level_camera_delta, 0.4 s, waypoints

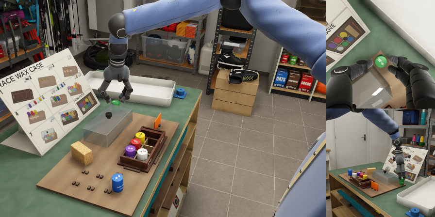R -181 604 1101, -9 98 15, 89 1 45, 41, tips 0 -32 176, 15 31 178, -15 31 178. Camera 687, 3 51 86, 100 -6 0

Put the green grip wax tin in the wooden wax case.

R500514498501500501501t500500500i500500500m500500500
